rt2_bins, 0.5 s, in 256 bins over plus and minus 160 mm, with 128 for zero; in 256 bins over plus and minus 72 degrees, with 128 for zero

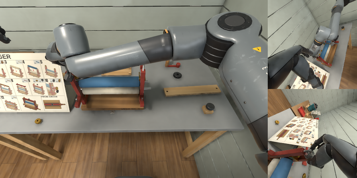R 534 263 271, 54 2 -84, 18 97 13, 10, tips 17 28 124, 25 63 125, 6 45 63, -14 43 57. L 370 349 445, 1 -1 -100, -82 57 -1, 96, tips 17 13 122, 29 -106 123, 6 -107 125, -18 -107 121. Base. Head 0 50. Camera 126 0 601, 64 0 -77, 0 -100 0

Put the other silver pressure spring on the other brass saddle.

0 128 128 104 128 128 128 255 128 128 128 128 128 128 128 128 128 128 128 128 128 128 128 128 128 128 0 128 128 128 128 128 128 128 128 128 128 128 128 128 128 128 128 128
